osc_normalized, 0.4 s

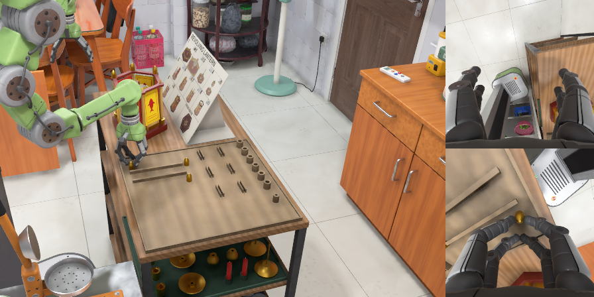R 347 -119 35, 0 0 -100, -72 70 0, 13, tips 19 -14 147, 18 15 147, -18 7 147, -18 -7 147. L 373 468 169, 0 0 -100, 89 -46 0, 126, tips 18 74 147, 18 -74 147, -18 -74 147, -18 74 147. Base. Camera -231 -1422 1028, 49 67 -56, 82 -56 4

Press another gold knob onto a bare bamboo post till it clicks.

[-0.004, 0.010, 0.081, 0.000, 0.000, 0.000, 1.00, 0.000, 0.071, -0.035, 0.000, -0.104, -0.050, 0.000, -0.093, -0.057, 0.000, 0.090, -0.054, 0.000, 0.000, 0.000, 0.000, 0.000, 0.000, -1.00, 0.000, 0.000, 0.000, 0.000, 0.000, 0.000, 0.000, 0.000, 0.000, 0.000, 0.000, 0.000, 0.000, 0.000, 0.000]
